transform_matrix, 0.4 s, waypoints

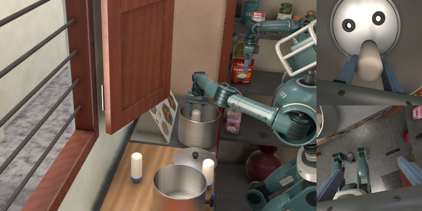R 322 -264 356, 0 0 -100, 0 -100 0, 110. L 525 -69 122, 0 0 -100, 99 13 0, 45. Base. Camera 130 1647 1092, 29 -83 -47, -94 -35 3
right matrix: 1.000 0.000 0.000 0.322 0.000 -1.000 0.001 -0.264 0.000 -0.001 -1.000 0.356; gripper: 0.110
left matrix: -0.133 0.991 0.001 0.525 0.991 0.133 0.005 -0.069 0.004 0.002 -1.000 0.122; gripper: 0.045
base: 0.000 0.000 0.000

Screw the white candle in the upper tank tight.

left matrix: 0.662 0.749 0.001 0.525 0.749 -0.662 0.010 -0.069 0.008 -0.006 -1.000 0.122; gripper: 0.036
